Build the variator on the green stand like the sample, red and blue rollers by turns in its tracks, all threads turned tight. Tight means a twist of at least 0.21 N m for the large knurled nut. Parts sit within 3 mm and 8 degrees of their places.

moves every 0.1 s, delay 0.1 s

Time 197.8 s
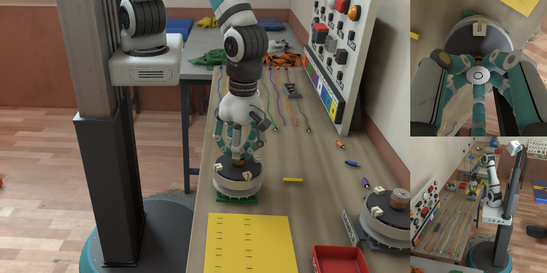C531 R521614417499600500421499561028t500477647i521493646m513517647r488518646l478493646e480481479

Rt500500499i500501499l500500499
Rt500498499i502500499m501502499r498502499l498499499
Rt500496499i504500499m502504499r497503499l496498499
Rm502504499r498502500l497499500
R499499501500492500500i502500501
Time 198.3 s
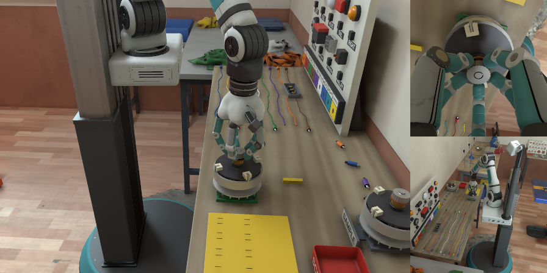C531 R521614417499600500428499570033t500475646i523493645m514519646r486520646l476492645e480481479

R499499501500472500500t500499501i501499501m501501501r500501501l499500501
R499499500500455500500r500501501
R500499500500448500500
R500499500501448500500
R499499501501448500500i501500501
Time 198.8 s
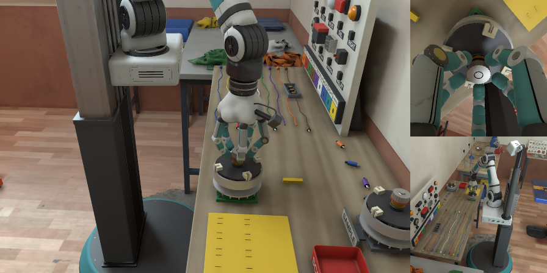C531 R521614417499600499402499518039t500472647i525492646m516522647r484522647l474491646e480481479

R499500501501448500500
R499499501501448500500
R499499500501448500500
R499499500500448500500
R500500501500448500500
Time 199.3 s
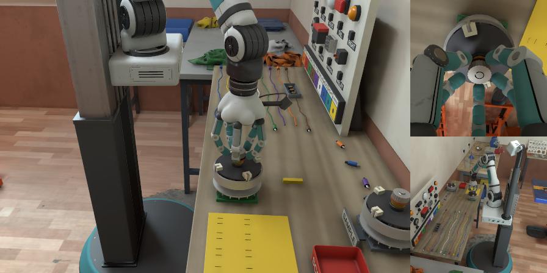C531 R521613417499600500431499427039t500472647i527492647m516522647r484522647l474491646e480481479

R500499501501447500500
R499499500501447500500
R499499500501448500500
R499499501501448500500
R500500501500448500500
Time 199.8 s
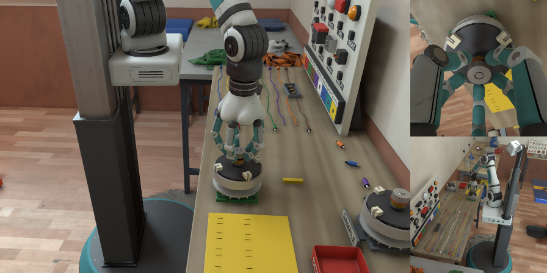C531 R521613417499600500524500403039t500472647i527492647m516522647r484522647l474491646e480481478

R500500501500448500500
R499499501501448500500
R499499500501448500500
R499499500500448500500
R500499501500448500500
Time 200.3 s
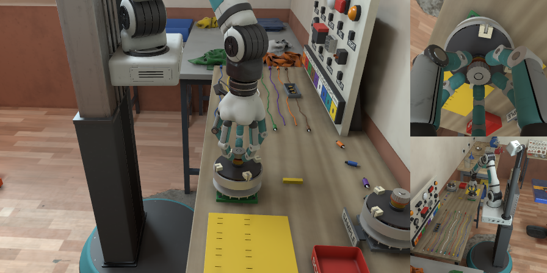C531 R521614417499600500594501467039t500472647i527492647m516522647r484522647l474491646e480481478

R500499501501448500500
R499499501501448500500
R499499500500448500500
R499499500500448500500
R500500501500447500500
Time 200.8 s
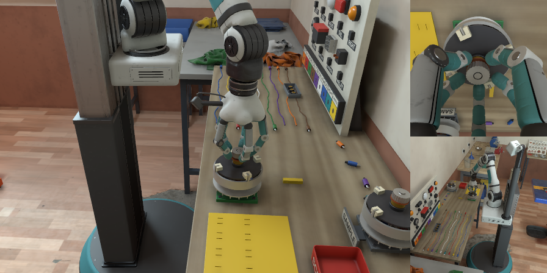C531 R521613417499600500579501561039t500472647i527492647m516522647r484522647l474491646e480481479

R500500501500447500500
R499499501501448500500t500503500i498501500m499498500r501498500l501500501
R499499501501448500500t500506500i495502500m497496500r503495500l504501501
R499499500500450500500t500506500i494502500m497496500l505502500
R499499500500468500500t500506500i494501500m497495500r503495500l506502500
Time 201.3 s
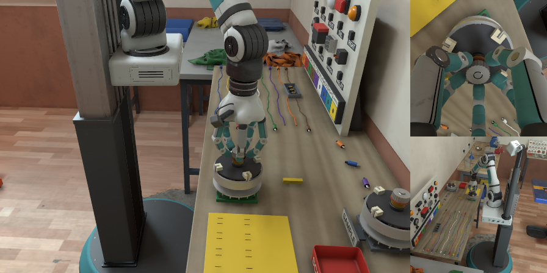C531 R521614417499600500491500600034t500475647i525492647m515521647r485521647l475492647e480481479

R499499501500489500500t500500499i494502499m497495499r504495499l506502499
Rt500503499i498500499m499498499r502498499l502501499
R500500501500500500500t500508497i492502496m495494496r506493496l508503496
R500500501500502500500t500513494i485505492m491489492r510488492l514505492
R499499501500520500500t500515492i481506489m489485489r512484488l518507489
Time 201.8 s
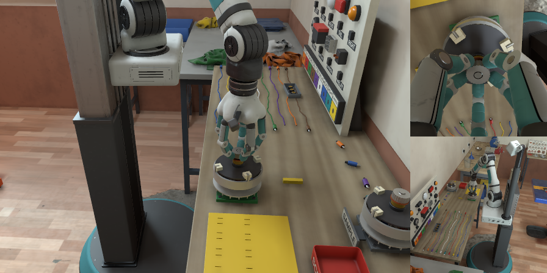C531 R521614417499600500463500593028t500478647i521493647m513518647r487517647l479493647e480481479

R499499501499541500500m489485490r512484489
R499499501499550500500l517505490
R499498501499552500500
R499498501500552500500
R499499501500552500500
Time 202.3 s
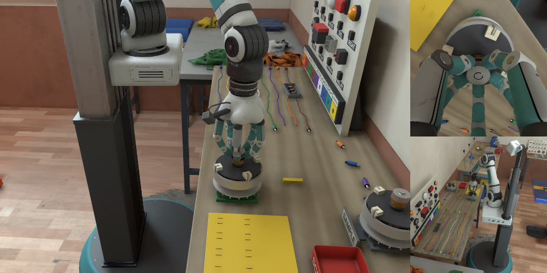C531 R521614417499600499532501595026t500479647i520493646m513517646r487517647l480493646e480481479

R499499501499553500500
R499498501499553500500
R499498501499552500500
R499499501499552500500
R499498501499552500500
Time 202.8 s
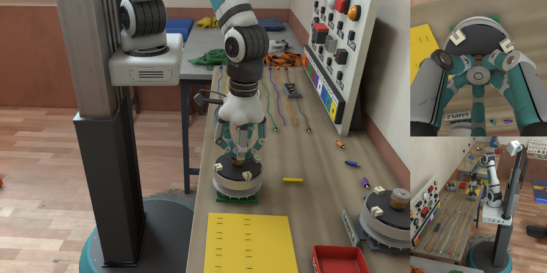C531 R521614417499600500597501524026t500479647i520494646m513517646r487517647l480493646e481481478

R499498501499552500500
R499499501499552500500
R499498501499552499500
R499498501499553499500
R499499501500553500500
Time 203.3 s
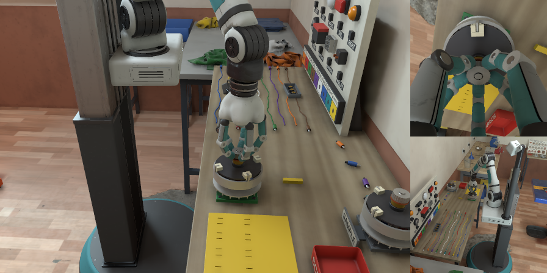C531 R521614417499600500573501432026t500479647i520494646m513517646r487517647l480494646e480481478

R499498501500552500500i483507490m488486490l517504491
R499498501499552500500
R499498501499552500500
R499498501500552500500
R499498501500553500500
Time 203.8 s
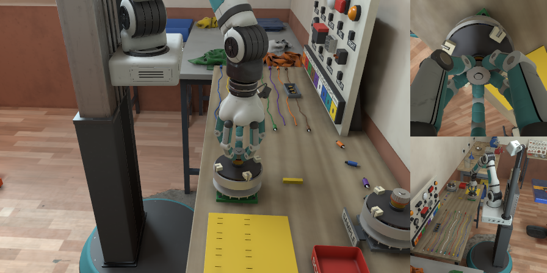C531 R521614417499600500483500402026t500479647i520494646m512517646r487517647l480493646e480481478

R499498501499553500500
R499498502499552500500
R499498502499552500500
R499498501500552500500
R499498501500552500500
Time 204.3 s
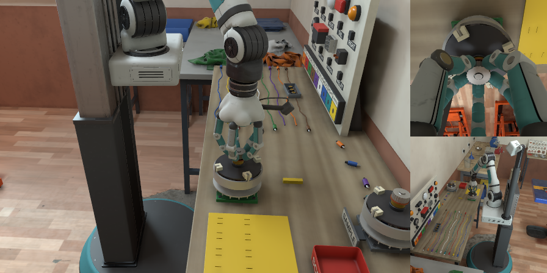C531 R521614417499600500408499462026t500479647i520494646m512517646r487517647l480493646e480481478

R499498502499552500500t500513494i483506491m488487491r512485490l516505491
R499498502499552500500t500506497i492503496m494493496r506493496l508502496
R499498501499553500500t500500499i499500500m500499500r500500501l500500501
R499499501500541500500t500499500i501500500m500501500r499500500l499500500
R499499501500519500500m500501500r499500500
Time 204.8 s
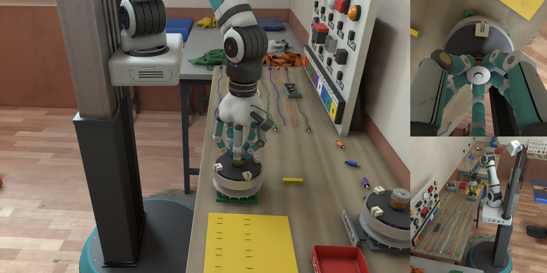C531 R521614417499600500418499557028t500478647i521493647m513517647r487517647l479493647e480481478

Rt500500499i500501499m500501499r499501499l500500499
Rt500499499i501500499l499499499
Rt500495499i505499499m503504499r497504499l495498499
Rt500495500m503504500l495498500
R500499501500499500500t500497500r498503500l497499500
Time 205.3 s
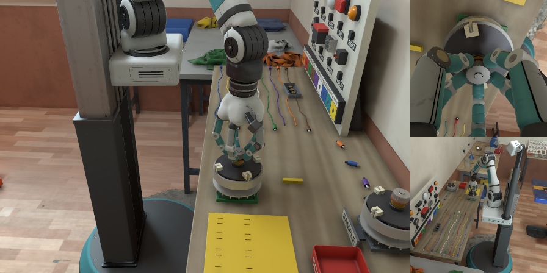C531 R521614417499600500428499570033t500475646i523493646m514519646r485519647l477492646e480481478

R500499501500482500500
R499499501500461500500i500500501
R499499501500451500500
R499499500501448500500
R500499500501447500500
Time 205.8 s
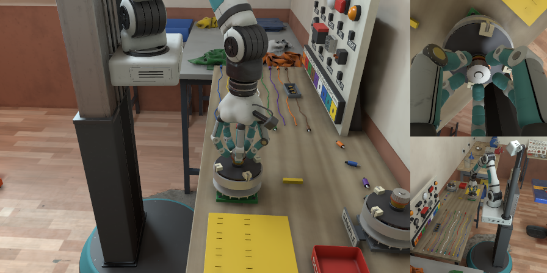C531 R521614417499600499404499528039t500472646i527492647m517523646r483522647l474491646e480481479

R500499500501448500500
R499499501501448500500
R499500501500448500500
R499500501500448500500
R499499501501448500500
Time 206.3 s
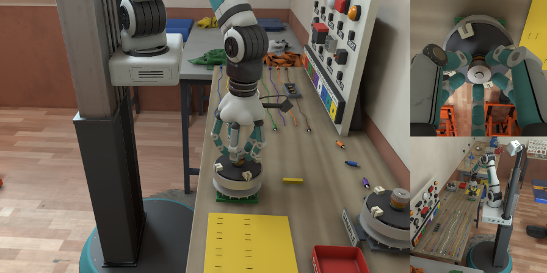C531 R521614417499600500424499434039t500472646i526492647m517523646r483522647l474491646e480481478

R500499500501448500500
R500499500501448500500
R499499501501448500500
R499499501500448500500
R499499500500448500500
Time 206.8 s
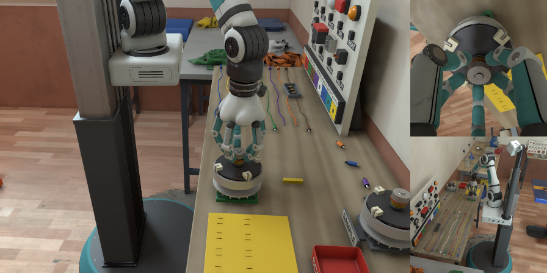C531 R521614417499600500514501401039t500472646i526492647m517523646r483522647l474491646e480481478

R500499500501447500500
R500499501501448500500
R499500501500448500500
R499499501500448500500
R499499501501448500500
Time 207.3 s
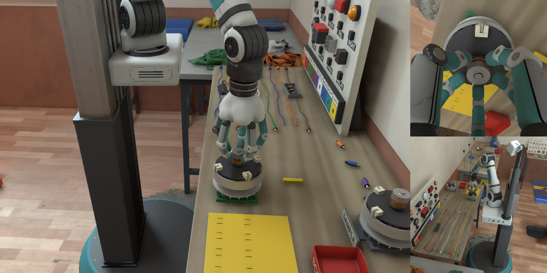C531 R521614417499600500591501458039t500472646i526492647m517523646r483522647l474491646e480481478

R500499500501448500500
R500500500500448500500
R499499501500448500500
R499499501500447500500
R499499501500447500500
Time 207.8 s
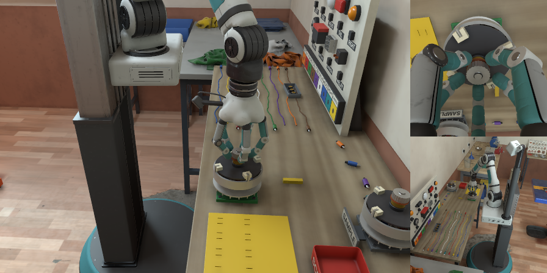C531 R521614417499600500585501553039t500472646i526492647m517523646r483522647l474491646e480481478

R499499501501448500500
R500499500501448500500
R500500500500448500500t500503500i496501499m498498500r502498500l502501500
R499499501500448500500t500504500i494501499m497497500r503496500l504501500
R499499501500458500500t500504500i495501500m497497500r503496500
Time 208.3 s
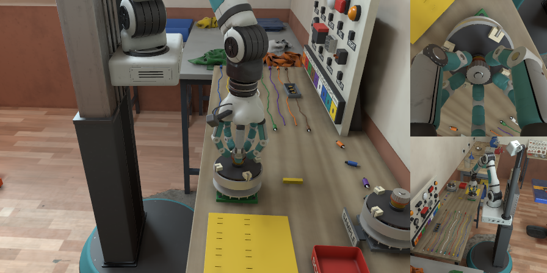C531 R521614417499600500501500600039t500473646i526492647m516522646r484522647l474491646e480481478

R499499500500479500500t500504500i496501500m497496500r503496500l504501500
Rt500504500i501500500m498496500r503496500l504501500
Rt500499500i501500500m498496500r502498500l504502500
R500500501500500500500t500501500i498500500m500499500r502498499l500501500
R499500501500510500500t500506497i491503496m495494496r505493495l506502496
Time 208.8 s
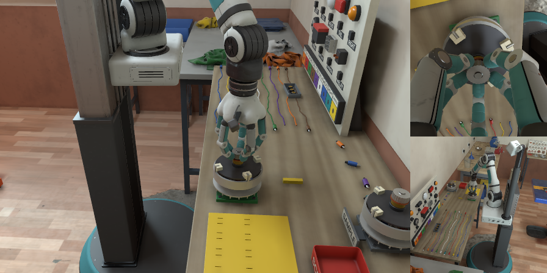C531 R521614417499600500463500593029t500476647i523493647m513518647r487518648l479493647e480481478

R499500501500531500500t500512495i484505492m491489492r509488492l513504493
R499499501499546500500t500510495i487505493m492490493r508489493l512503494
R499499501499551500500t500510495i487505493r508489493l512503494
R499499501499552500500t500511494i485505492m491489493r509487492l514504493
R499499500500553500500t500513494i483506491m490487492r510485491l516504492
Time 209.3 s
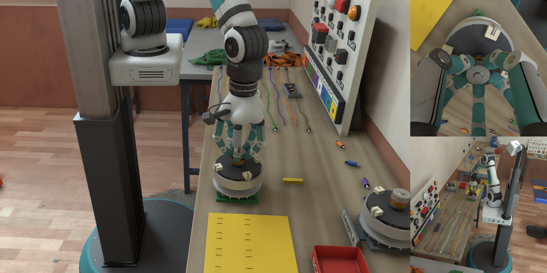C531 R521614417499600499532501595026t500478646i520494646m512517646r488517646l479493646e480481479

R499499501500553500500m490487491l516504491
R499499501499552500500i483505491
R499499501499552500500r510485490
R499499501499552500500
R499499501499552500500
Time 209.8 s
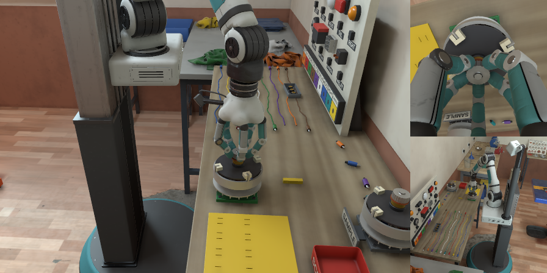C531 R521614417499600500597501525026t500479646i520494646m512517646r488517646l480493646e481481478

R499499501499553500500
R498499501500553499500
R498499501500552499500
R499499501499552500500
R499499501499552500500
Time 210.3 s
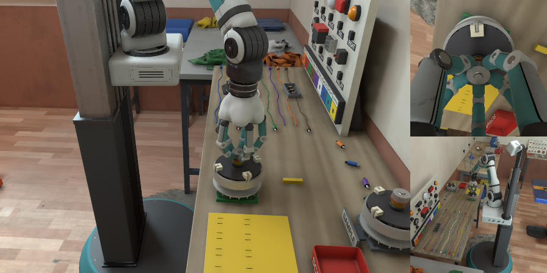C531 R521614417499600500573501432026t500479646i520494646m512517646r488517646l480494646e481481478

R499498501500552500500
R499498501500553500500
R499499502499553500500
R499499502499552500500
R499498502499552500500
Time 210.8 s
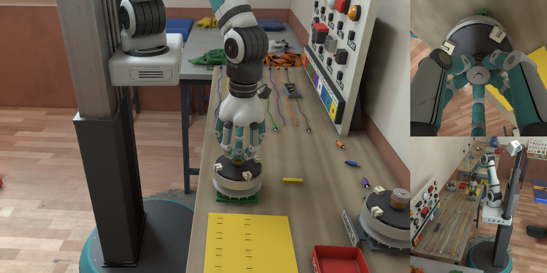C531 R521614417499600500482500402026t500479646i520494646m512517646r488517646l480494646e481481478

R499498502499552500500
R499499502499552500500
R499499501500552500500
R499498501500553500500
R499498502499553500500
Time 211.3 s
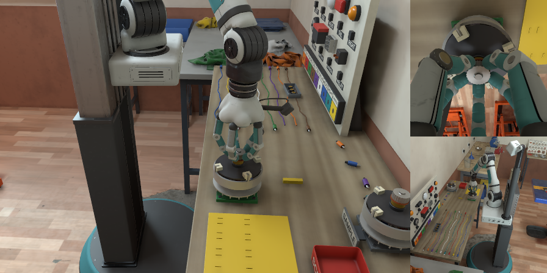C531 R521614417499600500408499461026t500479646i520494646m512517646r488517646l480494645e481481478

R499499502499552500500
R499499501499552500500t500509496i488503494m493491495r507489494l511502495
R499498501500552500500t500503499i496501499m498497499r502497499l503501499
R500498501500549500500t500499500i501500500m500501500r500501500l499500500
R500499501500530500500
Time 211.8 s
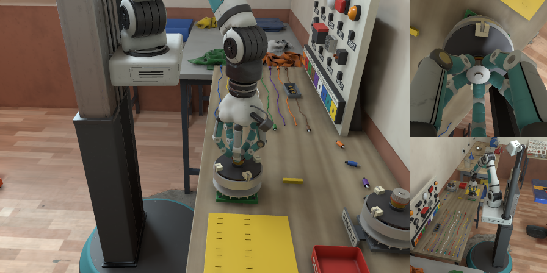C531 R521614417499600500417499556027t500478647i521493647m513517646r488517647l479493646e480481478

R499499501500510500500t500499499m500501499r499500499
Ri500500499r499500499l499499499
Rt500497500i503499500m502503500r497502500l497499500
Rt500497500i503499499l496498500
R500499501499495500500m501502500l498499500
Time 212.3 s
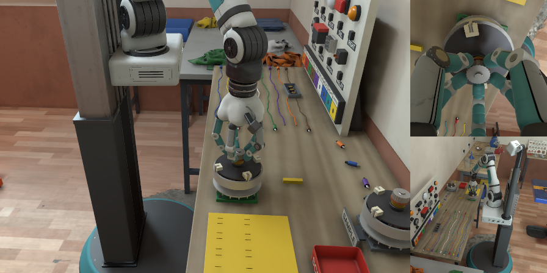C531 R521614417499600500428499570033t500475646i524493646m514520646r486519646l476493646e480481478

R500499501500476500500i502499500m501501500r499502500l499500500
R499499501501457500500l500500501
R499500500500449500500m501501501l499500501
R499500500500448500500
R500499501501448500500
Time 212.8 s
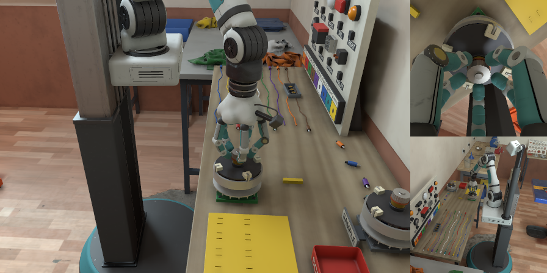C531 R521614417499600500401499512037t500473646i526492646m516522646r484521646l474492646e480481478

R500499500501448500500
R499499500500448500500
R499499501500448500500
R499499501501448500500
R499499501501448500500
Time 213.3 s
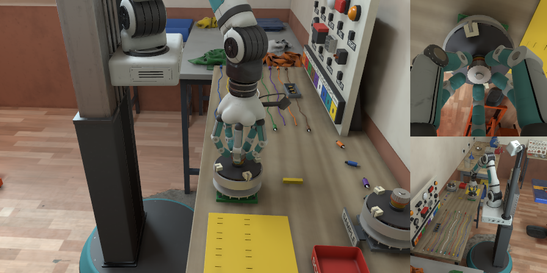C531 R521614417499600500436499423038t500473646i526492646m516522647r484522646l474492646e480481478

R500499500501448500500
R500499500500447500500
R499500501500447500500
R499499501501448500500
R500499501501448500500
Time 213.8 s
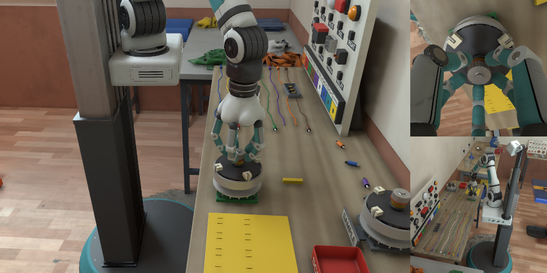C531 R521614417499600500530500405038t500473646i526492646m516522647r484522646l474492646e481481478

R499499500500448500500
R499500501500448500500
R499499501501448500500
R500499501501448500500
R500499500500448500500t500502500i499500500m499498500r501499500l502500500
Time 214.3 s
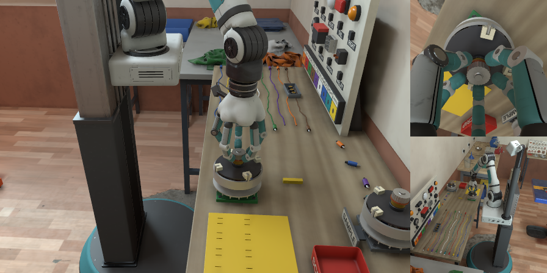C531 R521614417499600500596501473038t500473646i526492646m516522647r484522646l474492646e481481478

R499499500500448500500t500505500i496501500m497496500r503496500l505501500
R499499501500453500500m497495500
R499499501500472500500t500505500i496501500m497495500r503496500l505502500
Rt500505500i496501500m497495500r501498500l500501500
R500500501500499500500t500499500i496501501m499499500r501500500
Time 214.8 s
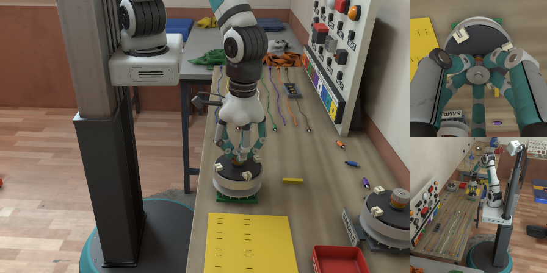C531 R521614417499600500589501545029t500478647i522493646m513518648r486519647l478492647e480481478

Ri496502500m500499499r500500499l500500499
R500500501500505500500t500505498i496502498m496494497r504495498l507502498
R499500500500524500500t500511495i491503494m492489493r508490494l513504494
R499500500499543500500t500512495i488504493m490487492r509488493l515505493
R499499501499550500500t500511495i487505493m490486492r509487493l515504493
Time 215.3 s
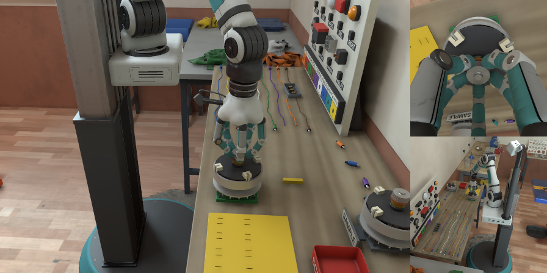C531 R521614417499600500597501522027t500479646i520493646m513517647r487518647l479494647e481481478

R499499501500551500500t500512494i485506491m488485490r509485491l517504491
R499499500500552500500t500514494i484506491m487483489r511484490l519504490
R499499500499552500500
R499499501499551500500t500514493
R499499501499551500500i484507491r510484490
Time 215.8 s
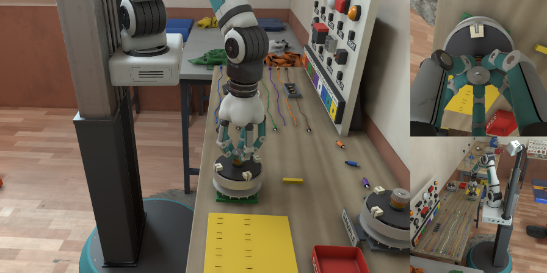C531 R521614417499600500573501431026t500479647i519493646m513517647r488518646l479494646e481481478

R499499501500552500500
R499499501499552500500
R499499501499552500500
R498499501499551499500
R498499501499551499500
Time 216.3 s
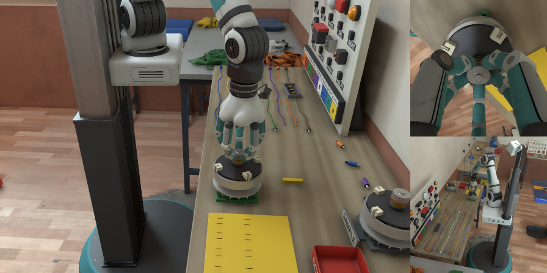C531 R521614417499600500483500401026t500480647i520494646m513517647r488518646l479494646e481481478

R499499501499552500500
R499499501500552500500m484485488r508482490l519501490
R499499501500552500500i485509491r507481490
R499499501499552500500
R499499501499540500500i486512491m481487488r504481490l519498490
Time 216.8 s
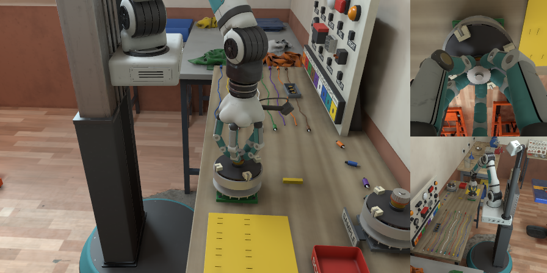C531 R521615417499600500409499459026t500480647i519491646m516514647r491519646l479497646e481481478

R499499501500520500500i486514491m479489489r502479490l519496491
Rt501514493i487516491m477490489r500478490l519495491
hold
Rt501514493i489518491m476491488r499477490l520493491
Rt501514493r498476490
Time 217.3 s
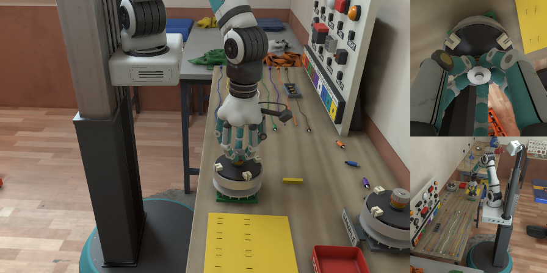C531 R521615417499600500401499483026t500480647i518490646m517513647r493520646l480496646e481481478

Rt501514493m475492488
Rt501507496i493506496m489493494r501488495l510499495
Rt500501500i499499500m501499500r501500500l500502500
Rt500499500i500499500m501500500r501501500l500501500
Rm500501500r499501500l499501500
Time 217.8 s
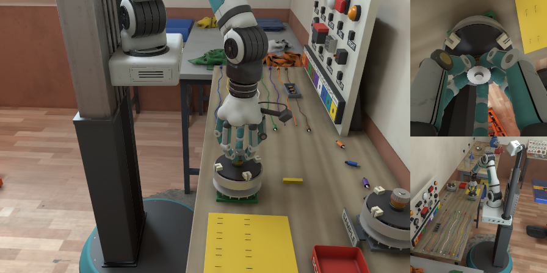C531 R521614417499600500401499483028t500478647i519489647m518513647r493521647l479495647e481481478

Rt500500499i501500499
Rt500499499m499501499r498500499l499500499
Rt500495499i505499499m501505499r496503499l495498499
Rt500492500i508500500m502510499r493504500l493497500
Rt500494501i507501501m500509500r493502501l495497501
Rt500498500i504502501m499505500r495500501
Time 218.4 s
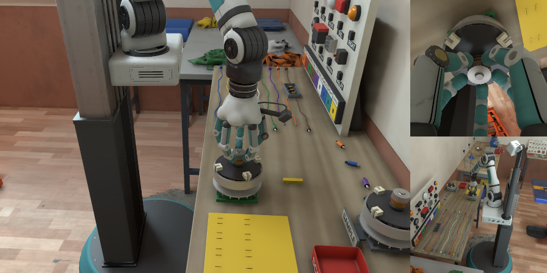C531 R521615417499600500401499485037t500473646i524488646m519518646r489524646l475494646e481481478

R499496500
R499490500m498500500l500499500
R499480501r499500500
R500470501i499501500
R500463501
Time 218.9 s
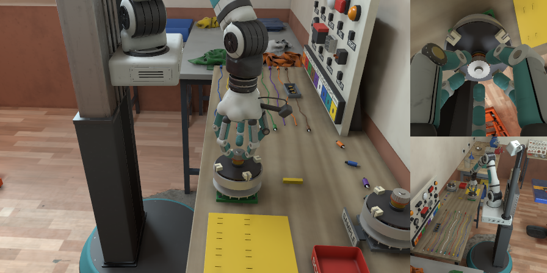C531 R521610417499600500401499485042t500471646i528490647m517524646r484524647l473491647e479480480

R499461501
R499470501
R499486500
R500497500
hold
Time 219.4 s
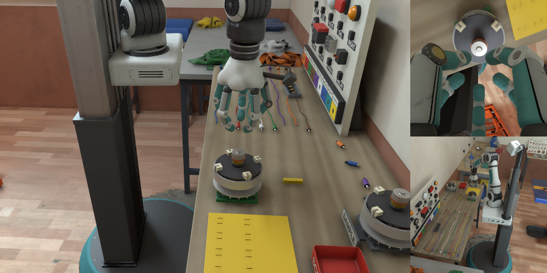C531 R521594417499600500401499485042t500471646i527491647m517523646r483524647l473491647e474475488

hold
hold
hold
hold
hold
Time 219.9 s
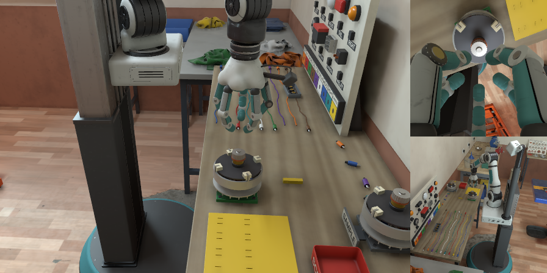C531 R521594417499600500401499485042t500471646i527491647m517523646r483524647l473491647e474475488

hold
hold
hold
